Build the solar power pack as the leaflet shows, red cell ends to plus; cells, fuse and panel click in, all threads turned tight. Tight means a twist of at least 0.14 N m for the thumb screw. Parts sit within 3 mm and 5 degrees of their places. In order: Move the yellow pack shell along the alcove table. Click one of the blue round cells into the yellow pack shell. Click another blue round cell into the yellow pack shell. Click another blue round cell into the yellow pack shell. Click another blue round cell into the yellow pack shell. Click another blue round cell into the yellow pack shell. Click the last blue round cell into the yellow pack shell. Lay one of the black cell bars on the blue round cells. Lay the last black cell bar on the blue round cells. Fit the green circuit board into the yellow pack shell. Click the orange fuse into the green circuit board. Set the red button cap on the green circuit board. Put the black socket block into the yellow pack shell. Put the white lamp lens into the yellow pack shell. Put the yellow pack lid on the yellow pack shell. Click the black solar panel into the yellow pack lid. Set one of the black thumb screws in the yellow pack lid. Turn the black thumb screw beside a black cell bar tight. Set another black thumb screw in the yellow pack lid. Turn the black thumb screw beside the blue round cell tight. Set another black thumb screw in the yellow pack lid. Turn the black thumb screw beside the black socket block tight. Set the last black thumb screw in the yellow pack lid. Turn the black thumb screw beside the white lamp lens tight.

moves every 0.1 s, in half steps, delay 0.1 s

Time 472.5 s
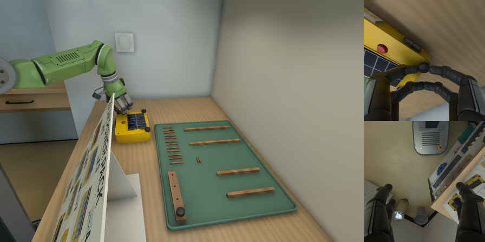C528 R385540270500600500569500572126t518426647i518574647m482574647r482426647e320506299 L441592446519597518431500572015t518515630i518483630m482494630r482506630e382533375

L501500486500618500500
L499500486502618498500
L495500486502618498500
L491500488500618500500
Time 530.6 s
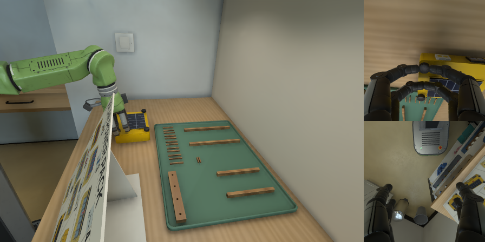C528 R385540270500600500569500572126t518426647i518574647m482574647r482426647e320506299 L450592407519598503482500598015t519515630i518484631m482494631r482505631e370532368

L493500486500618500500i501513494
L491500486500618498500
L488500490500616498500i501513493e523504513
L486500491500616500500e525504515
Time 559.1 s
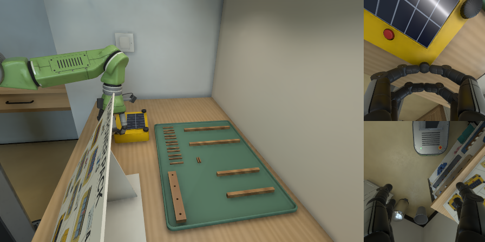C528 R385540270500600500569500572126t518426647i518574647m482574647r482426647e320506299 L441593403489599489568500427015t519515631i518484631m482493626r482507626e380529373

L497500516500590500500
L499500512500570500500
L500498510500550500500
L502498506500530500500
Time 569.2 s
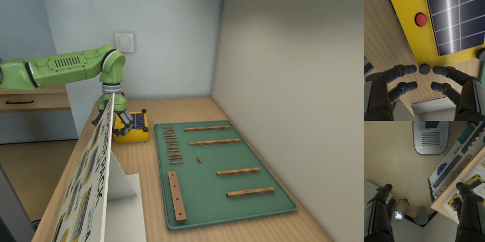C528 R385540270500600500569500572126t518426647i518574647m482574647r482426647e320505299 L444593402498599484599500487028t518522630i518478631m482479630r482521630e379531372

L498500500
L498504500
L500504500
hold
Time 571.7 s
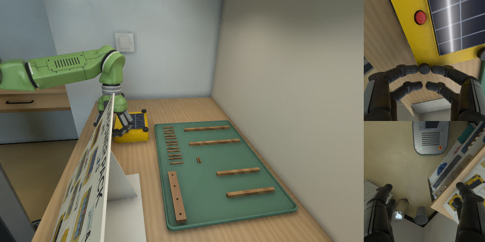C528 R385540270500600500569500572126t518426647i518574647m482574647r482426647e320505299 L444594402498599484599500488021t519519631i518482630m482490631r482510631e379531372

Lm500505500r500495500
Lt500492496i500511495m500509493r500491493
Lt500485492i500521488m500518485r500482485
Lt500481488i500527481m500524478r500476478
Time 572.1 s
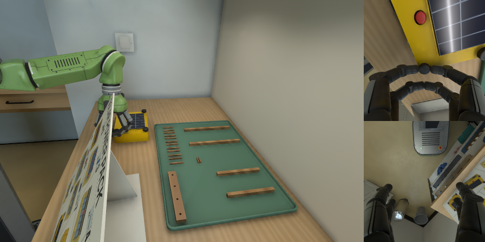C528 R385540270500600500569500572126t518426647i518574647m482574647r482426647e320505299 L444594402498599484599500488016t519516629i518484630m482494630r482506630e379531372

Lt499483489i500525482m500523480r500477480
L498498502500504500500t499482489i500527481m500524481r500476481
L496498502500526500500i500527482
L492498502500550500500e506502504
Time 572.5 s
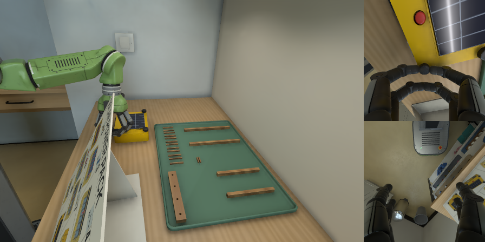C528 R385540270500600500569500572126t518426647i518574647m482574647r482426647e320505299 L444594402498599484599500484015t518515630i518484630m482495628r482505628e379531372

L490498504500562500500i500528481e506502504
L490500504500564500500e506500502
L490500506500564500500
L490500506500560500500
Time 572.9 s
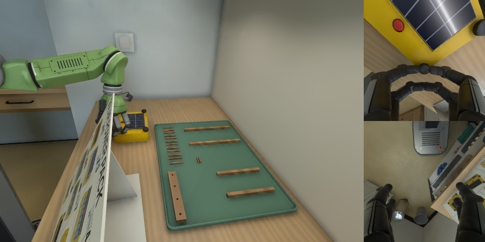C528 R385540270500600500569500572126t518426647i518574647m482574647r482426647e320505299 L442594402491599487583500444014t518514630i518484630m482495629r482505629e380531373

L494500504500538500500
L496500502
hold
hold
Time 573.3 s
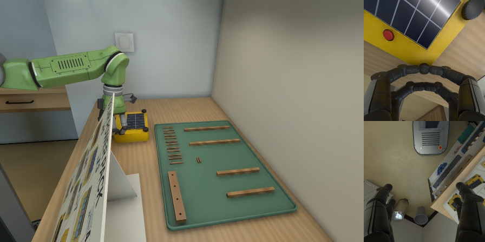C528 R385540270500600500569500572126t518426647i518574647m482574647r482426647e320506299 L441594403488599489568500427014t518514630i518484630m482495629r482505629e380530373

L496500502500512500500
L496500504500524500500
L494500504500528500500
L496500504500526500500
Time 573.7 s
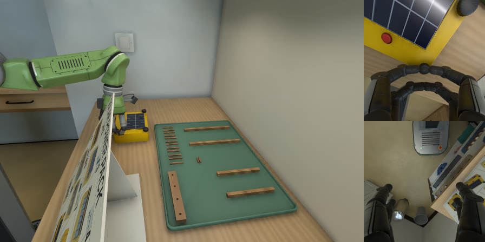C528 R385540270500600500569500572126t518426647i518574647m482574647r482426647e320506299 L441594403487599491560500420014t518514630i518484630m482495629r482505629e381530374

hold
L498500502500506500500
hold
hold
Lt500490494i499516491m500513491r500486491
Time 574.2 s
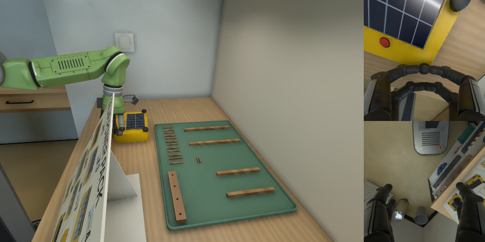C528 R385540270500600500569500572126t518426647i518574647m482574647r482426647e320506299 L440594404486599492553501415015t518514630i518484630m482495629r482505629e381530374

Lt500501500i500501500m500501500r500499500
Li500499500m500499500r500501500
Lt500502500i500498500m500499500r500501500
Lt500502500i500498500m500499499r500501499
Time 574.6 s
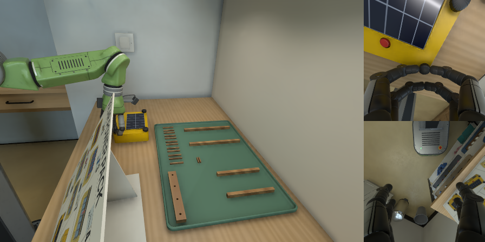C528 R385540270500600500569500572126t518426647i518574647m482574647r482426647e320506299 L440594404486599492553501415017t518516630i518483631m482494630r482506630e381530374

Lt500502500i500498500m500498500r500502500
L498498500t500508501i500492500m500488500r500512500
Lt500510501i500490500m500483501r500517501
Lt500506500i500493500
Li500498500m500491501
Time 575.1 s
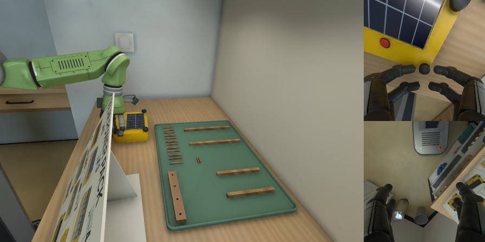C528 R385540270500600500569500572126t518426647i518574647m482574647r482426647e320506299 L440594404486599492553501415035t518525631i518474631m482481630r482519630e381530374

Li500502499
Li500502500
Lr500501500
hold
L498490500
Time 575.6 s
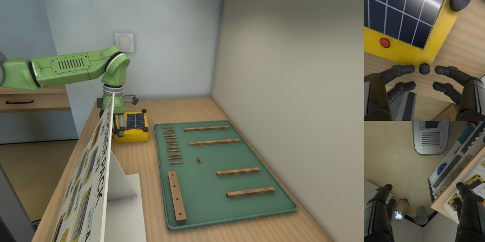C528 R385540270500600500569500572126t518426647i518574647m482574647r482426647e320506299 L440594404486599492553501415035t518526631i518475631m482475630r482525631e381530374

L498474500
L504458504
L512446508
L525442517
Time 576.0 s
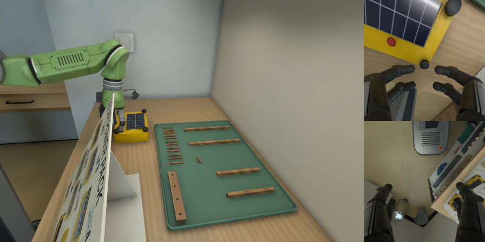C528 R385540270500600500569500572126t518426647i518574647m482574647r482426647e320506299 L441587404487599492553500415035t518526631i518475631m482475630r482525631e381529374

L541444526
L555444534
L559444536
L553450534
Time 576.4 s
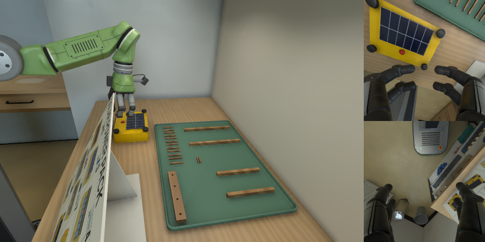C528 R385540270500600500569500572126t518426647i518574647m482574647r482426647e320506299 L451575410486599492553501415035t518526631i518475631m482475630r482525631e390525379

L541460528
L527470519
L514480511
L506490504
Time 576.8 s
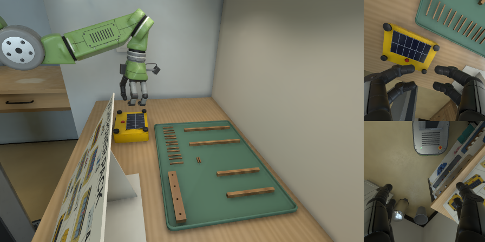C528 R386540270500600500569500572126t518426647i518574647m482574647r482426647e320506299 L459568415486599492553501415035t518526631i518475631m482475630r482525631e400519384

hold
hold
L498498500
hold
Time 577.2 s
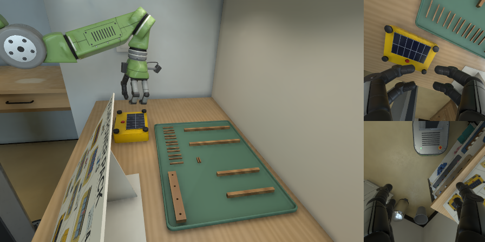C528 R385540270500600500569500572126t518426647i518574647m482574647r482426647e320506299 L460567416486599492553501415035t518526631i518475631m482475630r482525631e401518385

hold
hold
hold
hold
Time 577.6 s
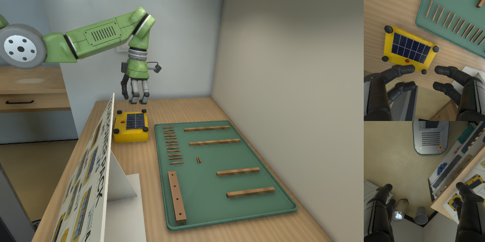C528 R385540270500600500569500572126t518426647i518574647m482574647r482426647e320506299 L460567416486599492553501415035t518526631i518475631m482475630r482525631e401518385

hold
hold
hold
hold
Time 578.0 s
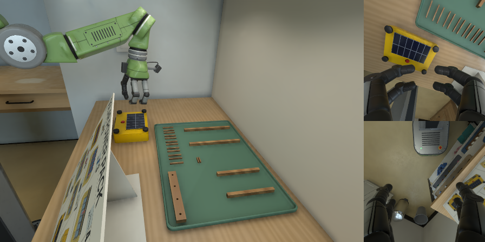C528 R385540270500600500569500572126t518426647i518574647m482574647r482426647e320506299 L460567416486599492553501415035t518526631i518475631m482475630r482525631e401518385

done
